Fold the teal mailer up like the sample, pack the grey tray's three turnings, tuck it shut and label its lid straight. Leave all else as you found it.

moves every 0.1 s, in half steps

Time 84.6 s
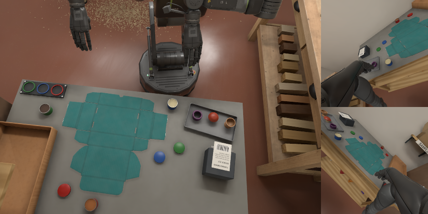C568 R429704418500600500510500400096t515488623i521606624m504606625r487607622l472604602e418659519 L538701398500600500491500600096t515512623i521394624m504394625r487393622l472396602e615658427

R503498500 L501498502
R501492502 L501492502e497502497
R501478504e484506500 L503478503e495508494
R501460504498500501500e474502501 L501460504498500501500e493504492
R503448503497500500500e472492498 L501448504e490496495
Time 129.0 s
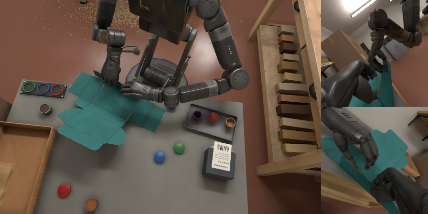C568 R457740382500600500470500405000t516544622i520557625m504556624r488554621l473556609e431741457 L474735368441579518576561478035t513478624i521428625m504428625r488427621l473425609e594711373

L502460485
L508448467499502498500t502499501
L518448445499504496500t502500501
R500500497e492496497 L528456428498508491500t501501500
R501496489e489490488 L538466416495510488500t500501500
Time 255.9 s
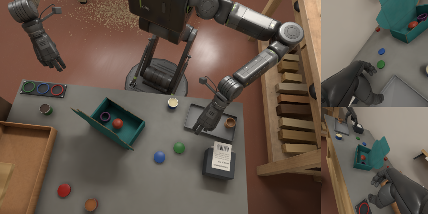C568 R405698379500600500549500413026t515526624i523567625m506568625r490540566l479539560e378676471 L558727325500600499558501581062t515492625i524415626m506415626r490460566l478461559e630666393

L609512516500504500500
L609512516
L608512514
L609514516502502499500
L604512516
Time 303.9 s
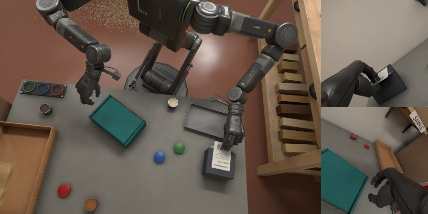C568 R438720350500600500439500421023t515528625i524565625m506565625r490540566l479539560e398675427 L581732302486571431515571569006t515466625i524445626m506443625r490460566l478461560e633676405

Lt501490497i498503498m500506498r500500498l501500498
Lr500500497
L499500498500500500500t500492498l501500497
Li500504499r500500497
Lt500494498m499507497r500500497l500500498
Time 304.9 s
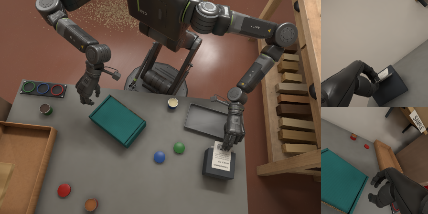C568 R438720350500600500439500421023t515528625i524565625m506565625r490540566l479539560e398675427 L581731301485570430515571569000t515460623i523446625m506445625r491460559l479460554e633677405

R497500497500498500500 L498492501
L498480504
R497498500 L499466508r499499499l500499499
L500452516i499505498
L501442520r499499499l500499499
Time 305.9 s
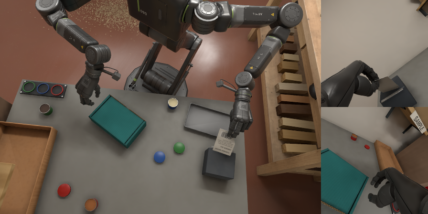C568 R438720349500600500440500420023t515528625i524565625m506565625r490540566l479539560e398674427 L580710310483571432517571569000t516459623i523448625m506448624r490457556l478458551e634665420

L425474523498540504500i500502499
L404490512498548504500m500502499
L395496507500552506500t499495498i500503499
L390498505498554507500t499496499
L390498508498554507500t499495498m500503499
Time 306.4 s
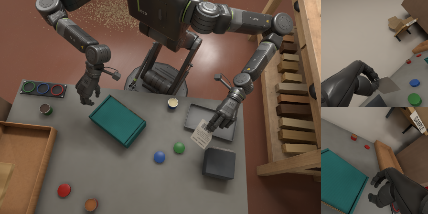C568 R438720349500600500440500420023t515528625i524565625m506565625r490540566l479539560e398674427 L557707314454568443539573556000t516459623i524448625m506448624r490457556l478458551e633683418

L392498507497554505500t499494498i499504499
L392496507498554504500t499492497i499504498e466580418
L392496507498554504500m500503498
L395496507498552504500i499504498m500504498
L420496506498540504500
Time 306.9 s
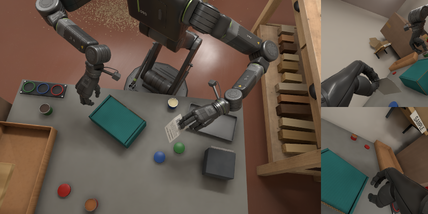C568 R438720349500600500440500420023t515528625i524565625m506565625r490540566l479539560e398675427 L529707317431565469557576532000t515459623i523449624m507449624r490457556l478458551e625701397

L451494505498526504500
L470494505500518503500e504454456
L471496504498514501500t499496499i499502500m499502500e516408446
L472502501500512500500e514390440
L469502501500512500500i499503499m499502499e498416443
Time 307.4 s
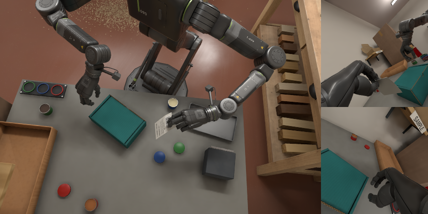C568 R438720349500600500440500420023t515528625i524565625m506565625r490540566l479539560e398675427 L520706318425564481560577521000t515459624i523449625m506449625r490457556l478458551e625688384

L469498501498512501500m500503499e490428445
L460498503500518503500e476426433
L437498504500530503500e448406404
L419494502498538504500e419400382
Re502500499 L403496502498544504500e392422379
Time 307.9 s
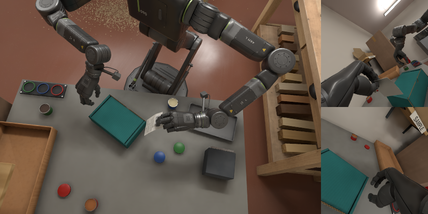C568 R438720349500600500440500420023t515528625i524565625m506565625r490540566l479539560e398675427 L507706319422562497562578508000t515459624i523449625m506449625r490457556l478458551e615667363

Re502500499 L392496504497550505500e376458388
L383496506498554507500t500494498m500503498e364492401
L386498509497554505500t500492498i499503499m500504498e364518417
L395502517498550504500t500491497i499504499e370528436
L408506522498544504500
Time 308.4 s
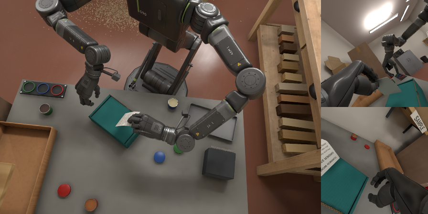C568 R438720349500600500440500420023t515528625i524565625m506565625r490540566l479539560e398675427 L480706321425559531555581480000t515459624i523449625m507449625r490457556l478458551e583664340

L423510530498536504500i499505498
L438512535500530503500
L457512532498522501500t500493497i499504498
L470508523498516501500t500495498i500503499m499503498
L486502512498508501500
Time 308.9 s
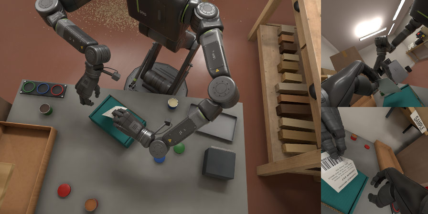C568 R438720349500600500440500420023t515528625i524565625m506565625r490540566l479539560e398675427 L466709328433558547547582467000t515459624i523449625m507449625r490457556l478458551e563669335

L495500507
L500498503500500500500
hold
hold
hold
hold
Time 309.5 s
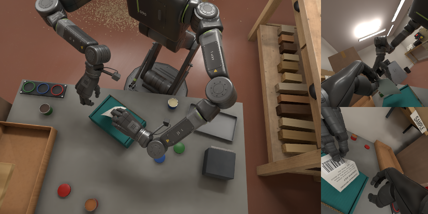C568 R438720349500600500440500420023t515528625i524565625m506565625r490540566l479539560e398675427 L465710329434557549546582466000t515459624i524449625m506450625r490457556l478458551e561669334

R501498504
L501498504
hold
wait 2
L498498501503496497500
L498500501506492495500
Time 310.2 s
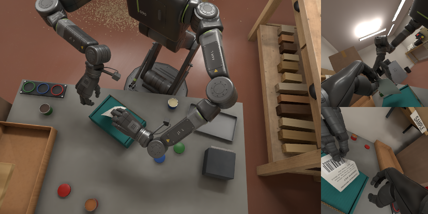C568 R438720349500600500440500420023t515528625i524565625m506565625r490540566l479539560e398675427 L465710329434557549547582468000t515459624i524449625m506450625r490457556l478458551e562669334

R498496504 L498504501512484492500
L498506501516480488500
L497506500519476486500
L497504500518478487500
L498504501513482491500i499503498m500502499
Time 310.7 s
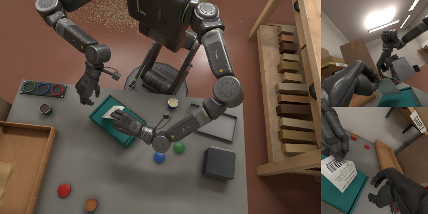C568 R438720350500600500440500420023t515528625i524565625m506565625r490540566l479539560e398675427 L465712328432557545559580488000t515459624i524449625m506450625r490457556l478458551e568669335

L498502501508488493500
hold
hold
L500498503500500500500
hold
hold
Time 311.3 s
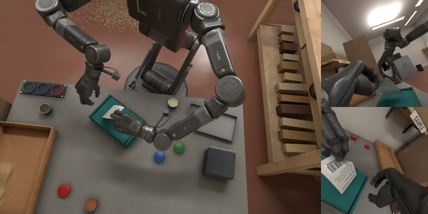C568 R438720350500600500440500420023t515528625i524565625m506565625r490540566l479539560e398675427 L465712328431558544561579493000t515459623i524449624m506449625r490457556l478458551e570669336

R512500495 L500504503500498500500
R524504485498500501500 L501510504500496500500
R546510468497500503500 L504522502500496500500e497508500
R563516456494498502500 L509532498500496500500
R567526455e556508449 L515540492
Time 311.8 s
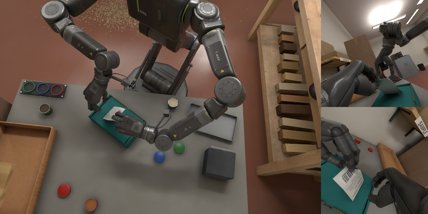C568 R448723342499600498440498420023t515528625i524565625m506565625r490540566l479539560e404676420 L466718327430557542561579495000t515459623i524449624m506449625r490457556l478458551e570670336

R555534463497500503500e553514457 L519542489
R537528476 L519538489
R519520489 L516534491
R506510498 L509524495
L504514499
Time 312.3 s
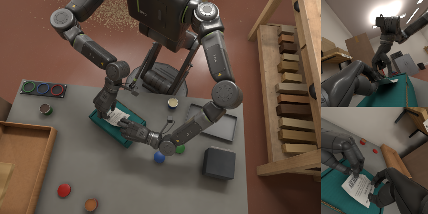C568 R455729337498600497440496420023t515528625i524565625m506565625r490540566l479539560e413679414 L470727324430557542561579495000t515459623i524449624m506449625r490457556l478458551e569676336

L501504502
hold
hold
hold
R500504503
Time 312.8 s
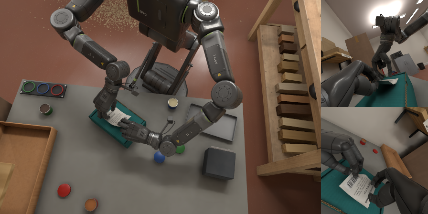C568 R455729337498600497440496420023t515528625i524565625m506565625r490540566l479539560e413679414 L470727324430557542561579495000t515458623i524449624m506449625r490457556l478458551e569676336

R501512504
R501522504500502500500
R501522504
R501518504
R501512504 Lt499497499i499503499m500502499
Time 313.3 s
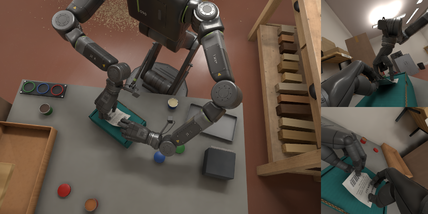C568 R455732337498600497439496421022t515528624i524566625m506565625r490540566l479539560e413681414 L470727324430557542561579495000t515458623i524449624m506449625r490457556l478458551e569676336

Lt500499500i500501500m500501500
Lt500501500i500499500m500499500
Rt501500500 Lt500502500m500498500
Li500498500m500498500
Lt500504500i500498500m500497500
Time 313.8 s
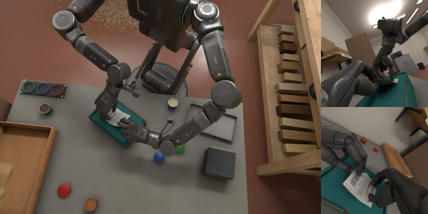C568 R455732337498600497439496421022t514528624i523565625m506565625r490540566l479539560e413681413 L470727324430557542561579495000t515459623i524447625m506447625r490457556l478458551e568676336

Lt500508501i500494500m500492500r500501501l500501501
Rm500501500 Lt500514501i500491500m500488500r500501502l500500503
Lt500516502i500491501m500491501r500502506l500501503
Ri501499500 Lt500511501r500501504l501502506
Rt502500501 Lt500501500m500499500r500501507
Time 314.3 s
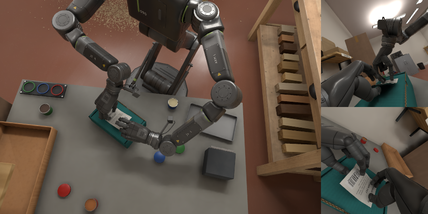C568 R455732337498600497439496421022t514528624i524565625m506566625r490540566l479539560e414681413 L470727324430557542561579495022t515474624i524437625m506436626r490459561l478460556e568676336

L502496499r500501505l500500503
L506496495t500497500r500501503l500500502
Rm500499500 L516498488r500500502
Ri499500500 L524498485r500500501
Rt503499500 L528498481
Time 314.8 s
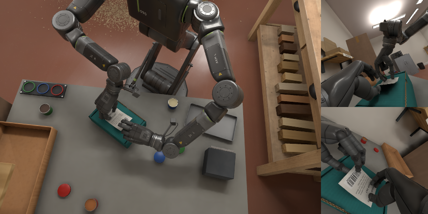C568 R455732337498600497439497421021t514529624i524565625m506565625r490540566l479539560e414681413 L474727322430557542561579495019t515471624i524436625m506436625r490460566l478461559e570676336

L527498479
L521500484
Ri500501500 L512500492
Rm500501500 L504498499i500499500
hold
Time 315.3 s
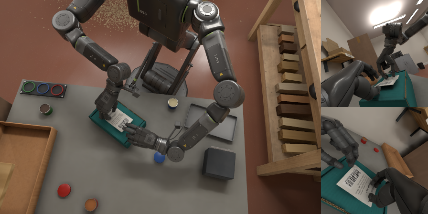C568 R455732337498600497439496420021t514529624i524565625m506565625r490540566l479539560e413681413 L478727319430557542561579495020t515471624i524436625m506436625r490460566l478461559e571677337

hold
Rt504499501 L495494504496504498500
L492490507490508498500
Rt504498501 L488482511482516497500
L488480513476522497500
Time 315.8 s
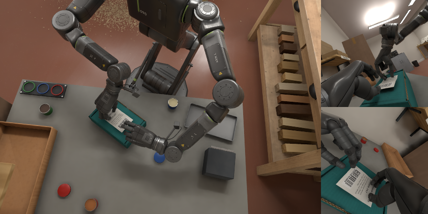C568 R455732337498600497439497421022t515529624i524565625m506566625r490540566l479539560e413681414 L476725320434562542562577483020t515471624i524435625m506436625r490460566l478461559e569675336

L485476516472524495500
L482480521473524494500
L468486530478520496500
L456498538485516498500
L450512541492508499500
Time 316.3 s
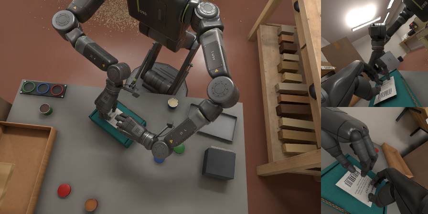C568 R455732337498600497439497421022t515529624i524565625m506566625r490540566l479539560e413681414 L469723326443572540559570459020t515471624i524435625m506436625r490460566l478461559e563669335

L452526539
L467532526
L482532513500500500500
L495522504
L500514503
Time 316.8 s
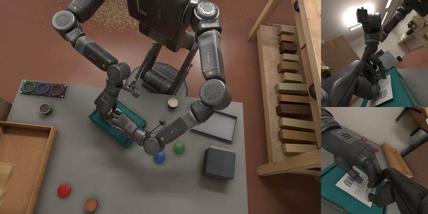C568 R455732337498600497439497421022t515529624i524565625m506566625r490540566l479539560e414681413 L463730331443572540559570459017t515468623i524435625m506436625r490460566l478461559e557673334

L506508498
L512506492t499505501
Rt503498501 L519504486t499507502
L527502482t499509502
Rt503497501 L530500479t499510502
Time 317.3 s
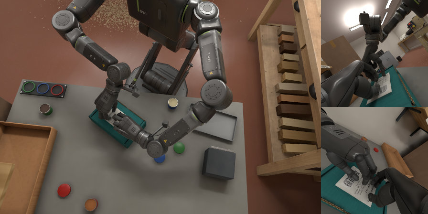C568 R455732337498600497439497421022t515529624i524565625m506566625r490540566l479539560e414681413 L467730328443572540558570459015t515465623i524435625m506436625r490460566l478461559e559674334

L531498478t499511502
L537490473500500500500t499511502
L545484466501500502500t499511502
L558484457505500506500
L566492451508500512500t500502501
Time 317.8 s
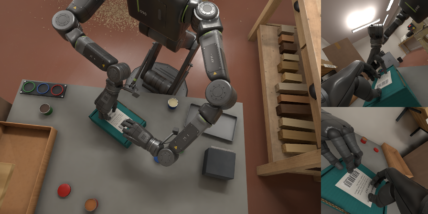C568 R455732337498600497439497421022t515528625i524565625m506566625r490540566l479539560e413681413 L478728319441569542557572460027t514477625i524435625m506436625r490460566l478461559e563674335

L558512457508500512500t501495500
R501512502 L539530471505500509500t501493499
R503510497 L516534491504500505500
R509510492 L501526502
R518508487 L494514505
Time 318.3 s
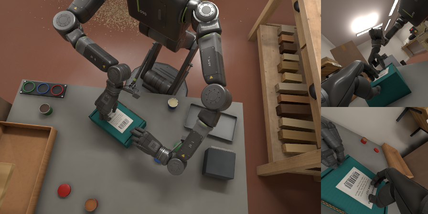C568 R456732336498600498439497421024t513527625i524565625m506566625r490540566l479539560e414681413 L485734315437564544552577463020t515471624i524435625m506436625r490460566l478461559e561683336

R528508483t506499500
R534508478t506500500
R534508478t506500500e537500478
R534510478e537496478
R534508478t505500500e538500480
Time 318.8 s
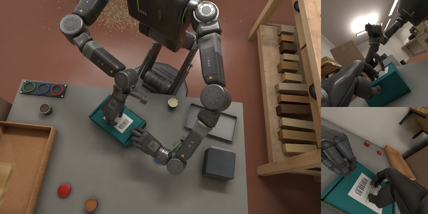C568 R463732330498600498439497421023t515528624i523565625m506566625r490540566l479539560e422681408 L485734315437564544552577463020t515471624i524435625m506436625r490460566l478461559e561683336

R534508478
R534508478
R528504481t500502500i500499500m500499500r500500499
R521500487t499507499i500497500m500497499r500500498l500501498
R497490500497500500500t499511497i500495499m500495498r500500497l501500497
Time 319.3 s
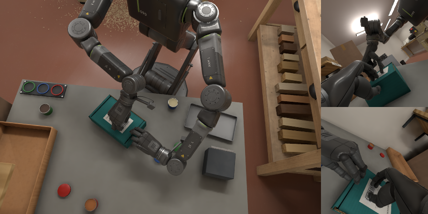C568 R470732325498600498439497421017t516532624i523563625m506564625r490540565l479539559e430681404 L485735314437564544552577463020t515471624i524435625m506436625r490460566l478461559e561683336

R474480512494500502500r500500497l501500497 L500496503
R440480529491502505500t499494501i500503500m500503501r500500501l500500502 L506492500
R422488541491500508500i500505501m500504502l500500502e428492536 L514484495497498497500t500503500i500497500m500497500
R423502543491500508500e431496539 L529464493495490491500t500509500i500492500m500491500
R440510534492500507500t500497501r500500501 L542444493493480482500t500514500i500487500m500486500
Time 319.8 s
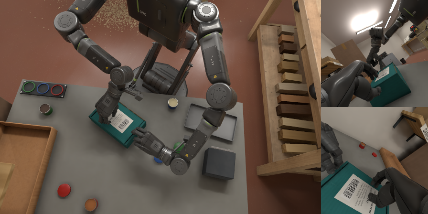C568 R454730332493599490440488421021t515529624i523565625m506565625r490540566l479539559e417679411 L488730313438568540557574464031t515476625i524430626m506430625r490460566l478461559e565680336

R467516520495500504500 L552424499490470477500t500512500i500488500
R488510511 L556412504488464471500
R495494507 L553408509486462469500e634436559
R495474507t499496500i500503500m500503500 L546416507486464472500m500499500e611460560
R493448517t499490500i500509500m500509500 L532436506490474479500
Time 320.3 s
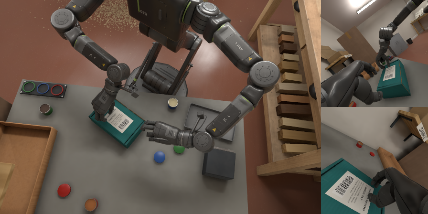C568 R452728334491599489440486421025t515527624i523567625m506567625r490540566l479539559e412680414 L502711312448584514581554478050t515486624i524421625m506421625r490460566l478461559e596662347

R494432532t500486500i500514500m500514500 L520458504494484487500
R490434559 L508482503
R487434580
R485440593e452468539 L500498503500500500500
R485442595e453468541
